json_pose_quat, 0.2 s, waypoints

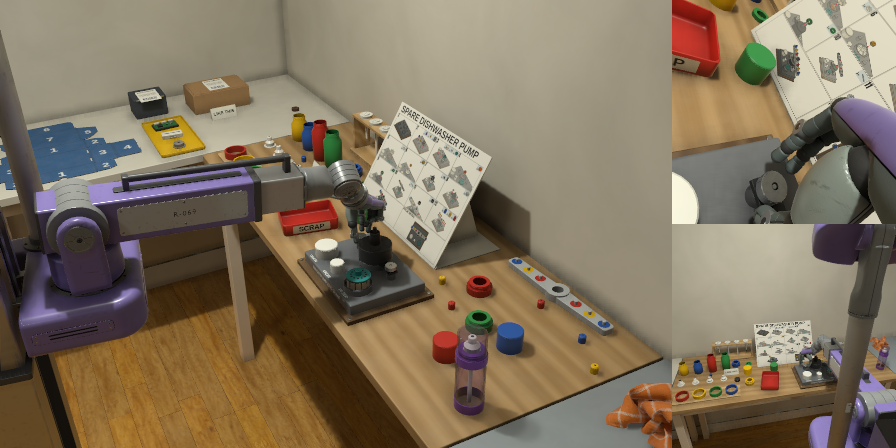R 668 135 922, 0 0 -100, 67 74 0, 38, tips 15 21 122, 24 74 123, 6 74 123, -8 31 78, -18 32 70. Base. Camera 207 -1366 1856, 22 84 -50, 96 -28 -5
{"arm": {"position": [0.668, 0.135, 0.922], "rotation": [0.000, -0.358, -0.934, 0.000], "gripper": 0.038, "thumb": [0.015, 0.021, 0.122], "index": [0.024, 0.074, 0.123], "middle": [0.006, 0.074, 0.123], "ring": [-0.008, 0.031, 0.078], "little": [-0.018, 0.032, 0.070]}, "base": [0.000, 0.000, 0.000]}

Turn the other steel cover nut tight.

{"arm": {"position": [0.668, 0.135, 0.917], "gripper": 0.028, "thumb": [0.015, 0.026, 0.122], "index": [0.024, 0.069, 0.123], "middle": [0.006, 0.069, 0.123], "little": [-0.018, 0.033, 0.071]}}
